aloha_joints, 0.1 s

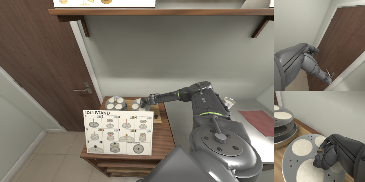R joints 68 66 -108 87 26 -23 107, 545 -392 976, 17 31 -93, 88 -48 0, 9, tips 14 23 91, 15 53 92, 6 38 53, -8 35 48, -18 34 43. L joints 134 56 -94 130 58 -81 152, 497 147 1524, 73 -56 -39, -62 -78 -3, 81, tips 13 10 103, 18 -89 104, 3 -89 105, -11 -90 102, -24 -88 86. Torso joints 925. Base. Head -35 40. Camera 123 -50 1605, 62 -44 -65, -58 -82 0
[2.336, 0.974, -1.646, 2.275, 1.020, -1.410, 2.661, 1.00, 0.013, 0.010, 0.103, 0.018, -0.089, 0.104, 0.003, -0.089, 0.105, -0.011, -0.090, 0.102, -0.024, -0.088, 0.086, 1.188, 1.156, -1.885, 1.518, 0.459, -0.399, 1.871, 0.12, 0.014, 0.023, 0.091, 0.015, 0.053, 0.092, 0.006, 0.038, 0.053, -0.008, 0.035, 0.048, -0.018, 0.034, 0.043, 0.925, 0.000, 0.000, 0.000, -0.616, 0.701]

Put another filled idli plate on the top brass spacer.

[2.333, 0.974, -1.648, 2.276, 1.017, -1.408, 2.662, 1.00, 0.013, 0.010, 0.103, 0.018, -0.089, 0.104, 0.003, -0.089, 0.105, -0.011, -0.090, 0.102, -0.024, -0.088, 0.086, 1.396, 1.227, -1.972, 1.655, 0.647, -0.497, 1.724, 0.00, 0.015, 0.034, 0.086, 0.017, 0.041, 0.086, 0.006, 0.038, 0.053, -0.008, 0.035, 0.048, -0.018, 0.034, 0.043, 0.926, 0.000, 0.000, 0.000, -0.615, 0.701]
